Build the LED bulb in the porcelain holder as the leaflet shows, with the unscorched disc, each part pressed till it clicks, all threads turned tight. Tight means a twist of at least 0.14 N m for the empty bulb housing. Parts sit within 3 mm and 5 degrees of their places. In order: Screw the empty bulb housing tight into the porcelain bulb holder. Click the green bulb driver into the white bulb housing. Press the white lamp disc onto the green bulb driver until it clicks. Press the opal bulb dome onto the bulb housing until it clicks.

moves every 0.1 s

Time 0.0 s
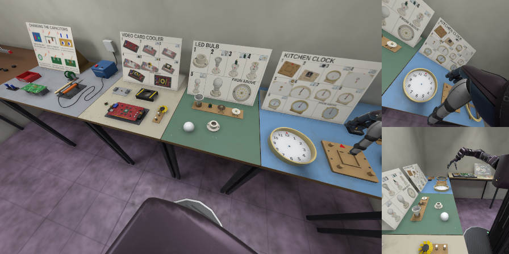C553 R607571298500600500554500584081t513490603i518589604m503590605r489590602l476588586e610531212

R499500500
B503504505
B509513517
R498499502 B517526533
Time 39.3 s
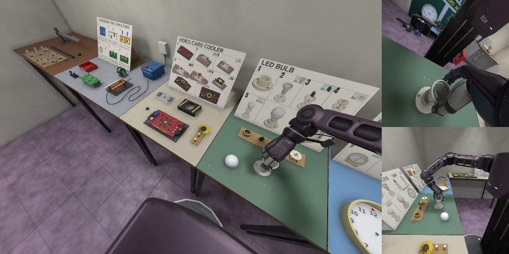C553 R575616299500600499420500440051t513505605i520570606m505568605r492534555l482533550e601544257

R499500500500501500500t501516498i499493499m500491498r500500497l501500498
R499499500500516500500t501516498i499492499m500491498e506497489
R499499500500538500500t501517498i499490499m500489498l501500498
R499500499500554500500r500500498l500500498e521502459
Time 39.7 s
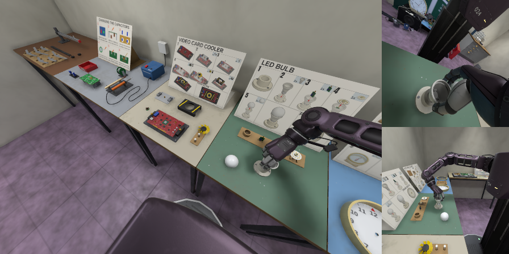C553 R575616299500600499409500459048t513508604i520569605m505567605r492534553l482533548e604544253

R499500499500559500500r500500498e522506450
R499499499500560500500r500500498l500500498
R499499499500560500500e513496455
R499499499500554500500i499492499r500500498l500501498
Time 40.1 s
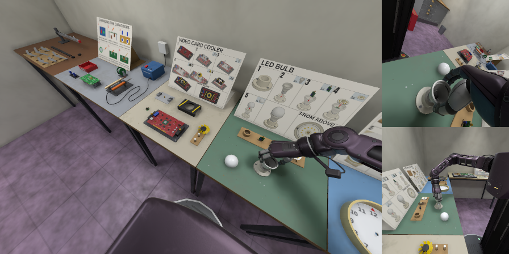C553 R575617299500600499407501538047t511507604i520568605m505567605r492534551l482533546e611544235

R498499499500544500500
R498500500500537499500
R498500500500533499500t504518499r500501498l500501498e492464507
R498499498500527500500e492471508
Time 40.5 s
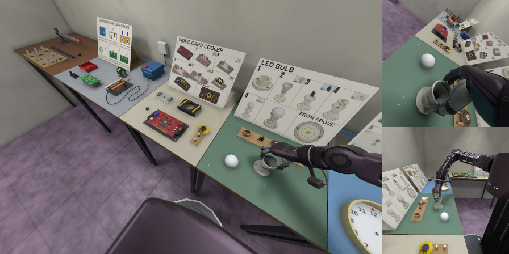C553 R575617299500600499441501581047t512507604i520568605m505566605r492534549l482534544e610534232

R496499498500522501500
R496500498500520500500
R497500499500520499500t505518498r500501499
R498499499500521499500
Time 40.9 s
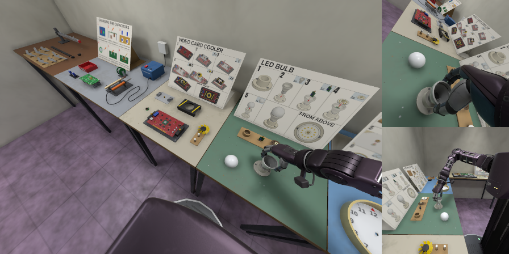C553 R575617299499600499466500594047t510507605i520567605m505567605r492535547l482535543e611536229

R498500499500527499500
R497500499500540499500
R498500499500553499500e500528513
R497500499500559500500t507517498r499501500e495517532
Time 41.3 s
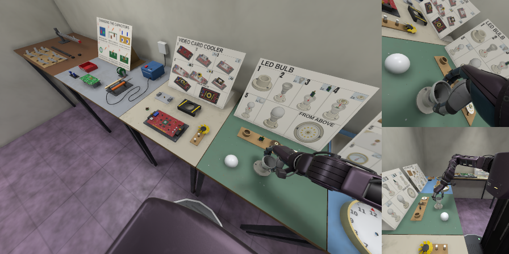C553 R575617299499600499516501599047t511508605i520568605m505567605r492535547l482535543e612547228

R496500500501560500500e488502550
R495500500500557500500e477473566
R495500500499555499500e463448576
R496499501499556498500m500487497e449443575
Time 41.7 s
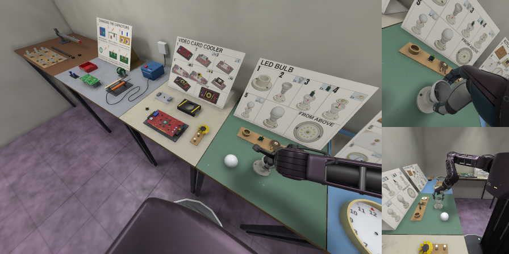C553 R575617299498600500581502559047t512509604i520569605m504569605r491536547l482535543e604539251

R497499501499559498500e449459561
R497499500499560499500e452470546
R497499501500556499500e460480534
R497499502500537499500t503515498i499489499
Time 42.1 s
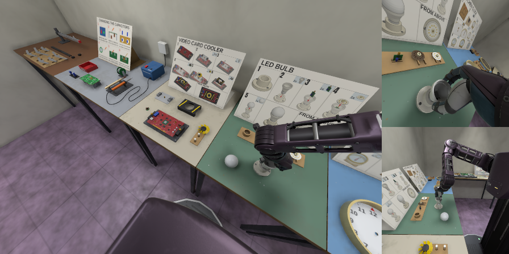C553 R575617298500600501599501484047t514509604i520569605m504568605r491536547l482535543e586526270

R497499502500517499500
hold
R497499502500500500500t501515498
hold
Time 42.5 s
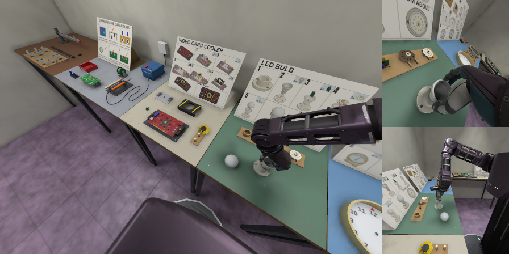C553 R575617299500600501595500469047t514509604i520569605m504568605r491536547l482535543e584526272

R498499500500500500500
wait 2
R498499501t500515498i499490499
Rt500509500i499494500m501493499
R497499502500498500500t500502500i500499500m500499500
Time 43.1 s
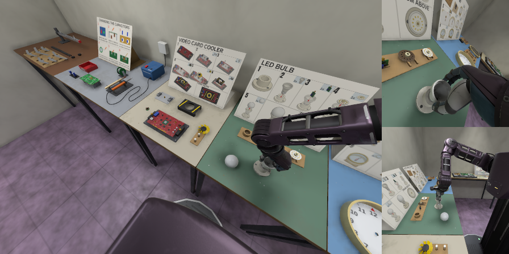C553 R575617298500600501595500468047t514508604i520569605m504568605r491536547l482535543e585526272

R497499503t500498500i500502500m500502500
R497499503t500496500i500504500m500503500
R498499502500490500500m500502500
R498499501500470500500m500501500
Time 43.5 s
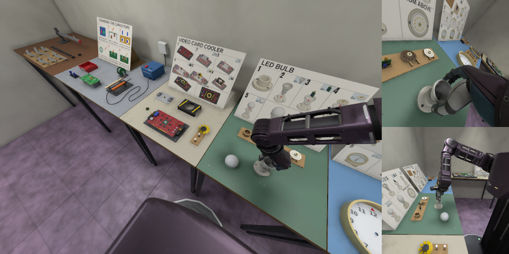C553 R575617299500600501596501473055t514505605i520573605m504573605r491536547l482535543e585526271

R499499501500451499500e508488487
R499500500500441499500
R498500499500440500500e531502466
R498500499499440501500r500500501l500500501e548518448
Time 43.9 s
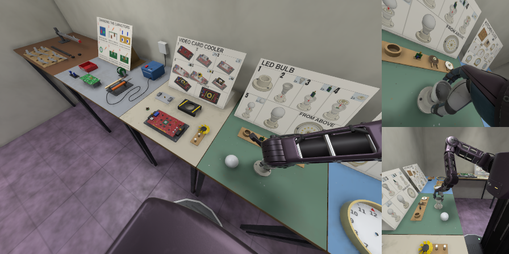C553 R575617299500600500590500543056t514504605i520574605m504573605r491536547l482535543e591523264

R499499500500439501500m501500500e553530434
R500499500501440500500e545531430
R500499500501440500500r500499501e533530433
R500500500501442500500t499501500r500500503l501498502e520519447
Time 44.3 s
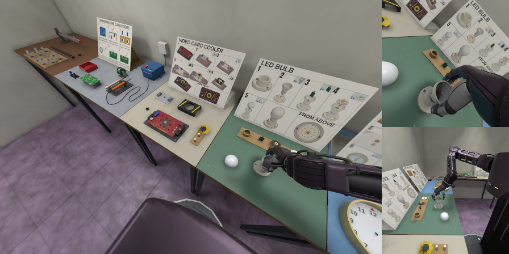C553 R574617299499600499529502596057t514504605i520574605m505573605r491536548l481535544e608534239

R500500501501447500500l500499502e509504468
R500499502502460501500r500500503l501498504
R500498502501473501500e495483504
R500499501500480500500r501498503l501499503e495486507
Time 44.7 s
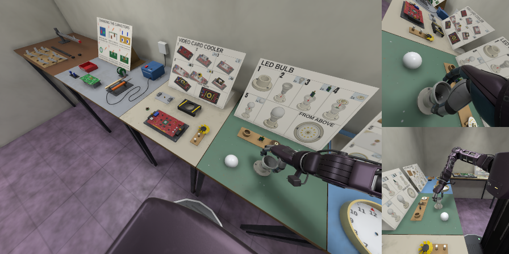C553 R575617299499600500472500596056t513505605i520574605m505573605r491535552l482533547e609532232

R500499500500482500500r500498503l500500502e497495505
R500500500500482500500e499499503
R500500501500482499500e502506499
R499500502500476499500r500500501
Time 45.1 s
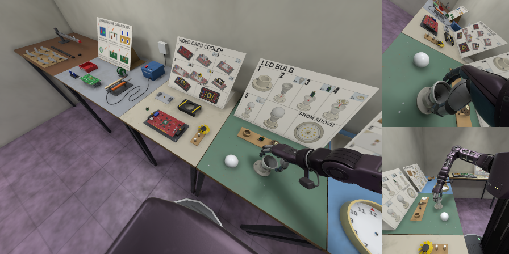C553 R575617299500600499450500587056t513505605i520574605m505573605r491533554l482533549e609531233

R498500501500469500500l501500501e512546483
R498499499500463501500e509550489
R499499499500457500500t499502500
R498499500500448500500
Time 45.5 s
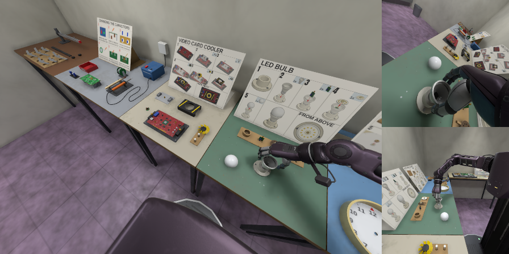C553 R575617299500600499416501555056t513505605i520574605m505573605r491533555l482533550e612547231

R498499501501442500500e491514538
R498500500501439501500e486507546
R498500500500439500500
R498500500500439499500
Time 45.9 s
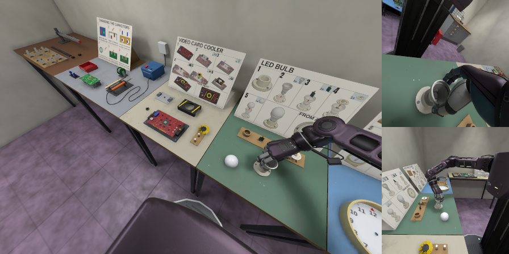C553 R575617299499600500402499478056t512505604i520574605m505573605r491533555l482533550e607552246

R499500500500452499500
R500499500500473499500e483473528
hold
hold
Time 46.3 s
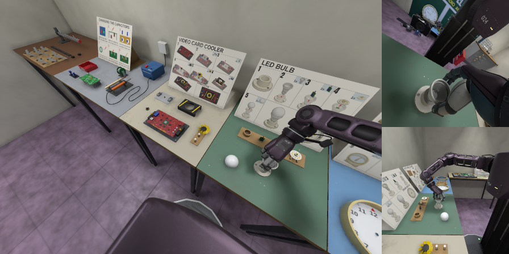C553 R575617299499600500421499438055t512505604i520574605m505573605r491533555l482533550e601544258

hold
hold
hold
Rt500505500i500495500m501495500
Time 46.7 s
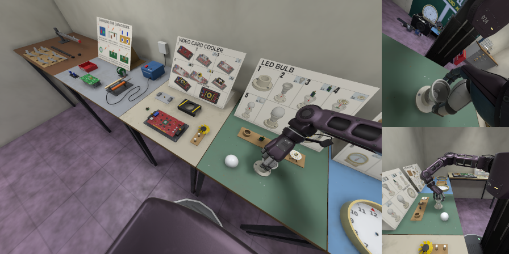C553 R575617299500600500421500439055t512505604i520574605m505573605r491533555l482533550e601544258

hold
Rt500505500i500495500m500495500
R499499500500501499500t500499500i500499500
Rt501506500i500497500m500497499
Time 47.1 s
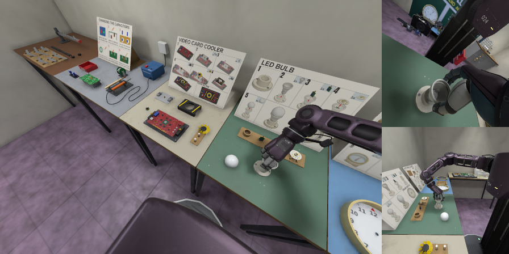C553 R575617299500600500421500439050t512508605i520570605m505569606r491533555l482533550e601544258

R499499500500504500500t501513499i499494500m500494499r500500498l500500498
R499500500500520500500t501518498i499491499m500492498
R499500499500539500500r500500497l501500498e515498474
R499500499500551500500t501518498i499490499m500491498l501500498e520502461
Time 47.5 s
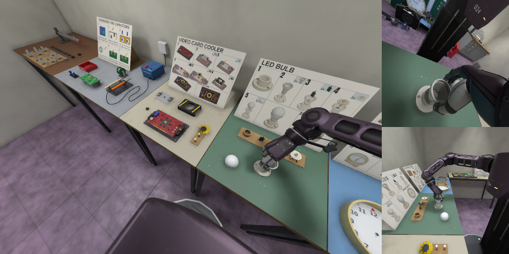C553 R575617299501600500408500461047t512509604i520569605m505568605r492533553l482533548e604544253

R499499499500554500500r500500498e521507453
R498499499500555500500t503518498r500500498l500500498
R498500499500554500500r500500498l500500498
R498500499501552500500e509493463
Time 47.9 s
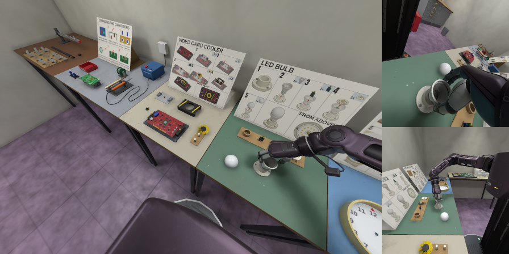C553 R575617299501600499405501532047t511509605i520569605m505568605r492533551l482533546e610545237

R498500499501549500500r500500498l500501498e505489472
R497500499501543500500
R497499500500534501500e498478496
R496499499500527501500t505519498i499492500r500501499l500501499e498483498
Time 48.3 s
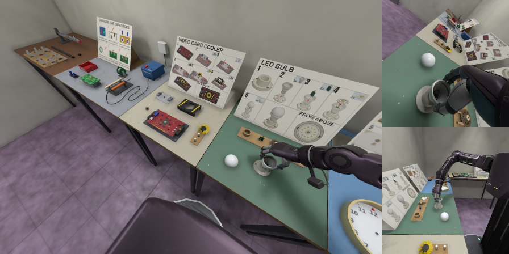C553 R575617299500600499440500580047t510508605i520568605m505567605r492533549l482534544e611538230

R496500499500525500500e501501494
R494500499500529500500e506526483
R496500499500539500500e507545479
R497500500500548499500t508520498i500494499m500493499r500501499l500501499
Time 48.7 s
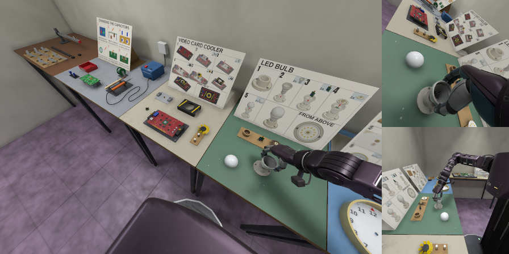C553 R575617299499600499476501597047t508508604i519568606m505568605r492534548l482534543e612545225

R497500500500553499500
R497499501501555499500
R496500501501555499500e492506542
R494500502500553500500t508519497i500492499m500491498r499501499
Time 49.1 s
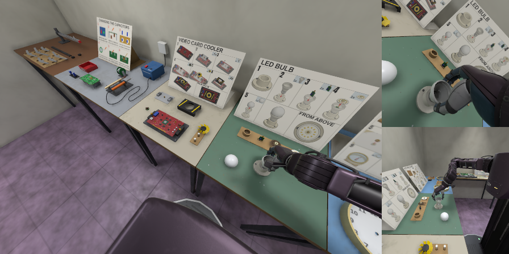C553 R575617299499600500547501588047t510509605i519569605m505568605r492535547l482535543e611554233

R495500502500548499500e476451569
R496499502500541499500e466438567
R498498502500533498500t509516498i499490499m501489498e467447552
R498499502500525499500e473471534
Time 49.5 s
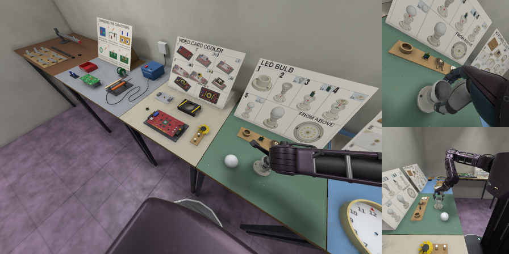C553 R575618299499600500587501549047t511510604i520570605m504570605r491536547l481535543e601536256

R498499502500517499500e482484521
R498499502500511499500
R498499503500506499500t505517497
hold
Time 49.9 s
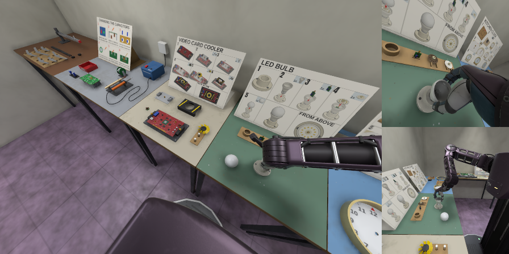C553 R575617299499600501595500532047t513510605i519570605m504569605r491536547l481535543e597532261

hold
R497499503500514500500t504517498e486491514
R497499503500526500500e478487522
R497499503500525499500e479488520
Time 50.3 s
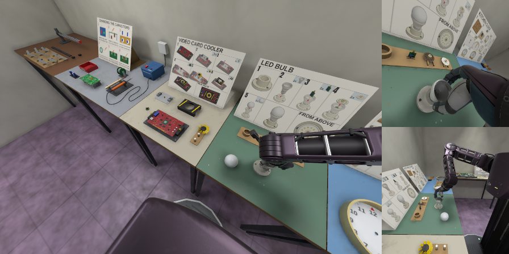C553 R575618299499600501599501515047t513510604i519570605m504569605r491536547l481535543e592530266

R497499503500515499500e488493511
R498499503500508500500e491494507
R498499503500506500500
Re494496504
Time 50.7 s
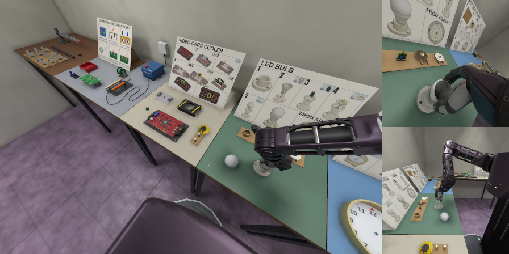C553 R575618299499600501600501499047t512510604i519570605m504569605r491536547l481535543e589528269

Rt503517498
hold
hold
R498499503500510500500e490495507
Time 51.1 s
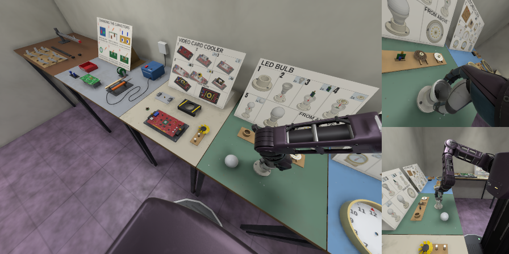C553 R575618299499600501600501497047t512510604i519570605m504569605r491536547l481535543e588527269

R498499503500520499500
R497499503500520499500e490499509
R498499502500513500500
R498499502500507500500
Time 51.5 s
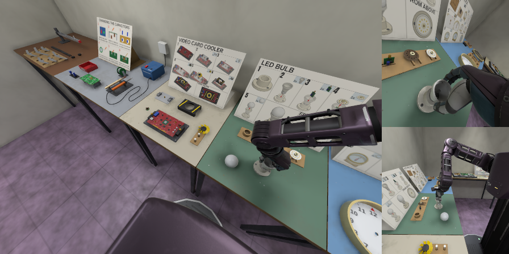C553 R575618299500600501597500475047t511510604i519570605m504570605r491536547l481535543e585526272

R498499502500505500500
hold
hold
R499500500
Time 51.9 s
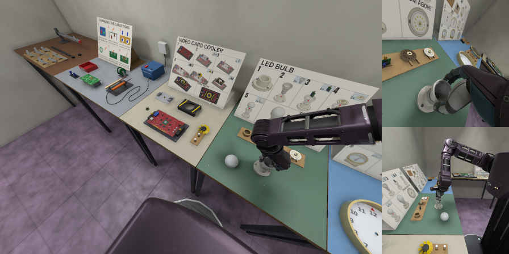C553 R575618299499600501595501470047t511510604i519570605m505570605r491536547l481535543e585526272

hold
hold
hold
R499500500
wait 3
Rt503516498m500491499
R498499502t501508500i499495500m500496500
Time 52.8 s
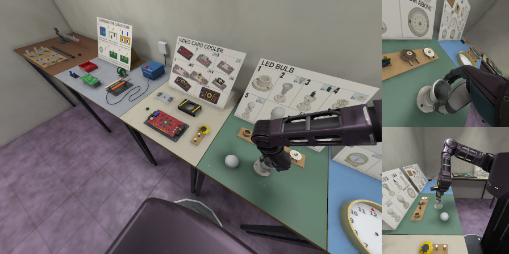C553 R575618298500600501596501471047t512510605i520570605m505569605r491536547l481535543e585526271

R498499503t500499500i500501500m500501500
R498499503t500498500i500502500m500502500
R498499502500496500500t501496500i500504500m500503500
R498499501500478499500
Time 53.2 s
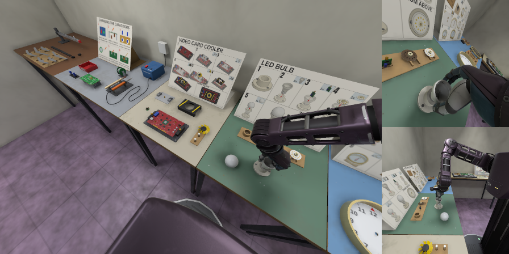C553 R575617299500600501596501472053t512508605i520573605m504573605r491536547l481535543e585526272

R499499500500458499500
R499499499500445500500i500499500e511487483
R499500499500442501500e526497471
R498500499500441501500m501500500r500500501l500499501e542513455
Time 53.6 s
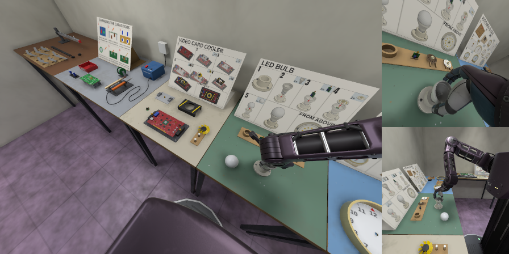C553 R575618299499600500593501537056t513505605i519574605m504573606r491536547l481535543e590523265

R499500500500441500500r500498505l501498505e553528439
R500499500501441500500r500499504l500499503e549533430
R501499500501442500500e538531430
R500500500501442500500r500500502l501499502e525524440
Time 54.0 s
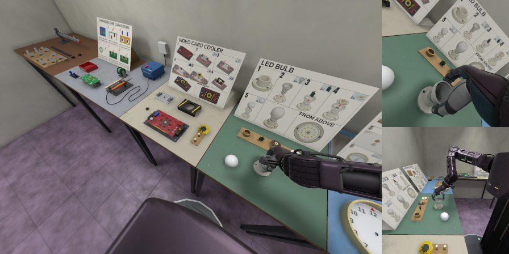C553 R575617299499600499539501592056t513505605i519573605m505573606r491535551l481534546e607534241

R500500500501445500500l501498503e515513455
R500499501501463501500l501499503
R501499502501484501500r500500502
R500499501l500500501
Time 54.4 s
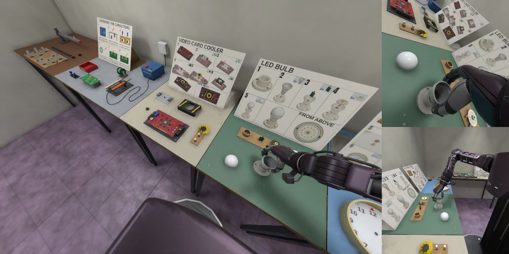C553 R575618299499600500487500599056t513505605i519573605m505573606r491534553l482533549e611536231

Rt500501500r500500502l500500501
hold
hold
Rr500500501
R500500501
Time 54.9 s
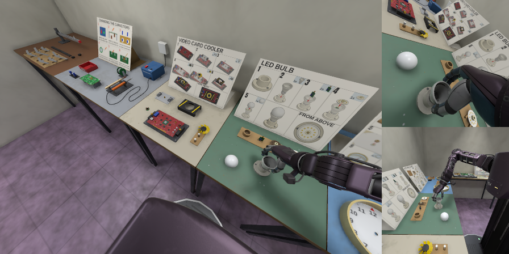C553 R575618299499600500487500599056t513505605i519573605m505573606r491534555l482532550e611536230

hold
hold
hold
Rt500499500i500495500m500495500e501506497
hold
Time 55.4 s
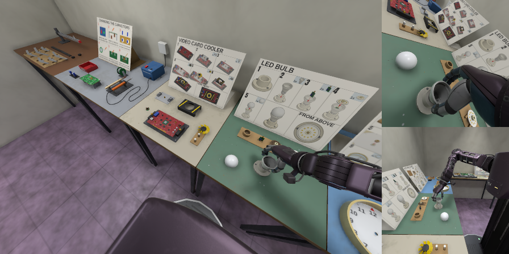C553 R575618299499600500487500599055t513505605i519572605m505573606r491534555l482533550e611537230

Ri500495500m500495500e502507495
R498500500500499500500i500495500m500495500
Ri500495500m500495500e502507495
R499500500500498500500t500501500i501500500m500499499
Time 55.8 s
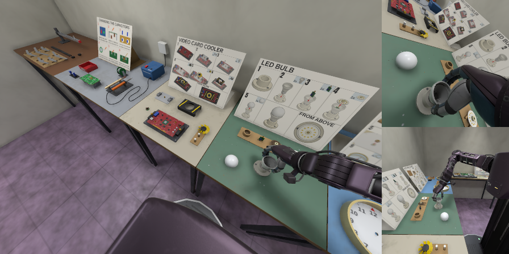C553 R575617299499600500486500599051t513504605i519567605m505567606r491534555l482533550e611539229

R499500499500495500500t500508500i500498500m500497499r500500499e502505494
R499499499500490499500t501515499i500495499m500494498r500500497l501500498e501501496
R498500499500483500500t501518499i499492499m500492498e499495501
R498500499500477500500t500516499i499491499e497486506
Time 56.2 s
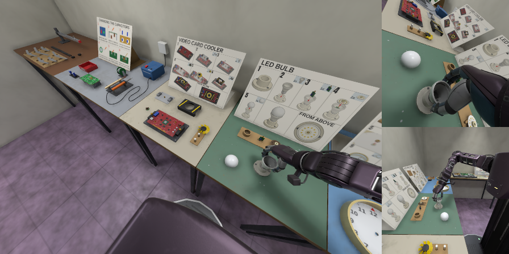C553 R575617299500600499474500596048t513507605i520567605m505567605r491534553l482533548e611539228

R498500500500475500500t500516499i499489499m500489498r500500498l501500498e495481512
R500499501500475499500r500500498e498493506
R500499501500477499500r500500498l501500498
R499500500500481500500t500518498m500491498r500500498l500500498e506524490
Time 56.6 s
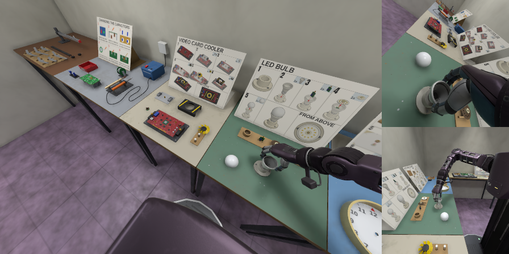C553 R576617299500600499444501583047t514506605i520566605m505565605r492534551l483533546e611536231

R499500499500486501500
R500500499500492501500t499518498i499491499m500492498r500500498l500500498
R499500499500496500500
hold
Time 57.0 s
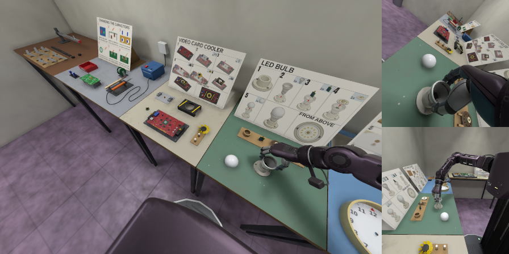C553 R575617299499600499434500575047t514506605i520567605m505566605r492534549l482533544e612543229

hold
Rt498517499m500491498r500501499l500501500
R500500500500506500500
R500500500500517499500e500497496
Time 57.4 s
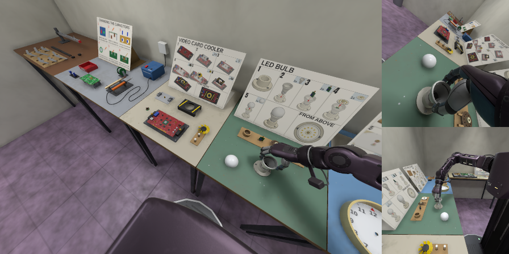C553 R575617299499600499435500576047t513507605i520567605m505566605r492535548l482533544e612542229

R500500500500525500500e501501492
R499500500501522500500
R500500500501515500500t501517499r500501499l500501499e502510491
R499500500500509500500
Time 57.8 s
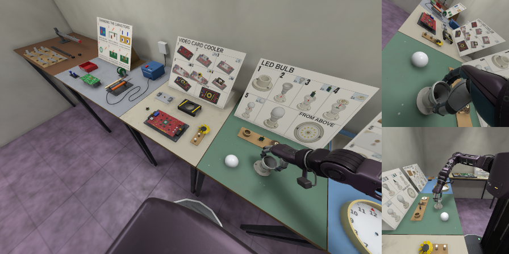C553 R575617299500600500458500591047t511506605i520566605m506566605r492535548l482534544e612543226

R500500500500506500500
Re501506496
hold
hold
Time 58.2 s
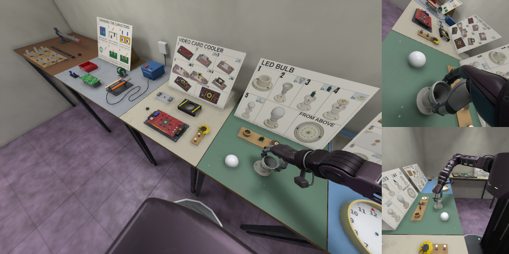C553 R576617299500600500463500593047t512506605i520566605m506566605r492536547l482534543e613546224

Rt502517498l500501500
hold
R499500500500508500500
R499500499499522500500
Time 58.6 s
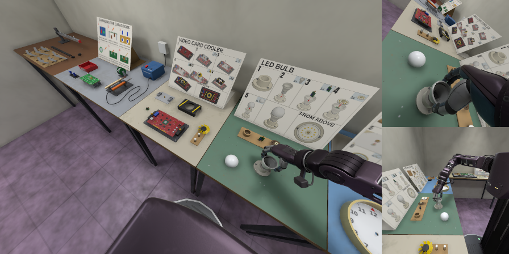C553 R576617299500600500465500594047t513506605i520566605m506566605r492536547l482535543e613546224

R499500499500527500500
R499499500501521500500
R499499500501512500500
R499500500500507500500
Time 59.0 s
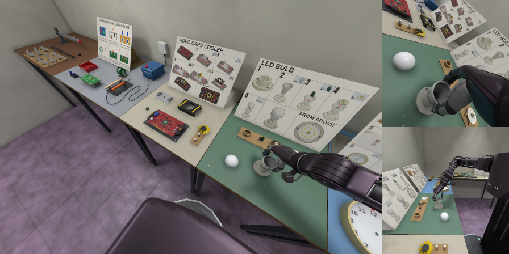C553 R575617299499600500493500600047t512506604i520566605m506566605r492536547l481535543e613551223

R499500500500505500500
hold
Rt504517499
hold
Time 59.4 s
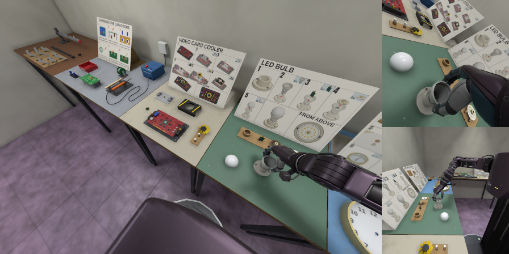C553 R575617299499600500497500600047t511506604i520566605m506566605r492536547l481535543e613551223

hold
R499499500500509500500
R499499500500517500500
R498500500500518500500
